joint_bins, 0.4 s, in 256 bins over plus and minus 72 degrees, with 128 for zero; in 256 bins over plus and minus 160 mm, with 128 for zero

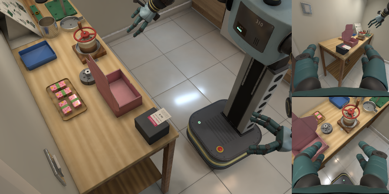R joints 102 67 -88 122 -120 98 -3, 507 -328 282, 51 -39 -76, -60 -80 0, 88, tips 19 -52 131, 19 52 131, -19 52 131, -19 -52 131. L joints -8 14 55 118 -76 93 -143, 390 364 244, 70 -71 -7, -71 -70 6, 112, tips 19 66 131, 19 -66 131, -19 -66 131, -19 66 131. Torso joints 735. Base. Camera 913 588 1070, -26 -53 -81, -88 47 -2

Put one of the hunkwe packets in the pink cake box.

128 128 128 128 128 128 128 200 128 128 128 128 128 128 128 128 128 128 128 128 128 128 128 128 128 128 128 255 128 128 128 128 128 128 128 128 128 128 128 128 128 141 54 140
